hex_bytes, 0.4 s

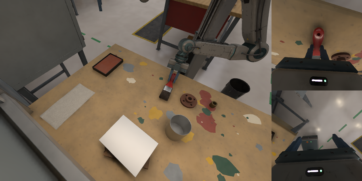R -261 392 1071, 0 100 0, -17 0 99, 110. L 236 576 495, -21 89 -40, 89 0 -46, 23. Camera 596, 2 81 58, 100 -2 0

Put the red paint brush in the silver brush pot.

80080080080080080000065284969D7A18279D2FFF
